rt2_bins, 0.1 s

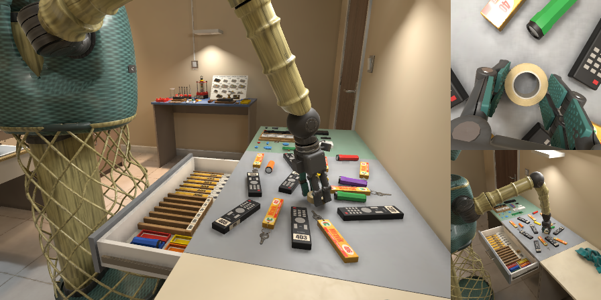R 849 -268 836, 25 10 -96, 36 -93 0, 54. Base. Camera 661 -1015 1214, -10 94 -31, 99 10 -1

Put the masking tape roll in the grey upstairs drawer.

0 117 131 137 128 128 124 139 128 128 128
